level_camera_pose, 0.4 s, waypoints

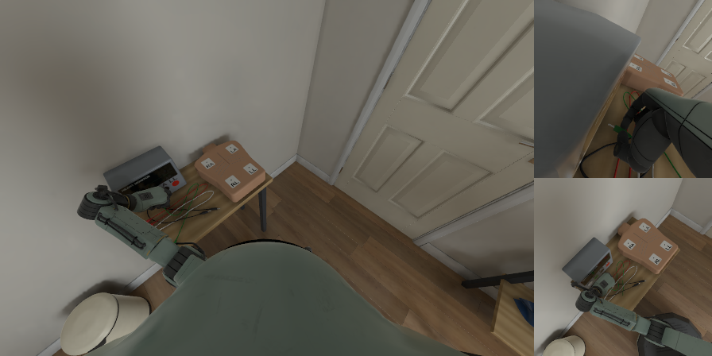R -471 712 386, -12 98 14, 77 0 64, 0, tips 23 44 129, 25 67 131, 8 54 74, -13 52 66. Base. Camera 749, 0 80 60, 100 0 0
R382678346488598514577500564000t500500500i500500500m500500500r500500500 B500500500

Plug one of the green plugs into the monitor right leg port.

R380676347488598514577500564000t502512494i502487492
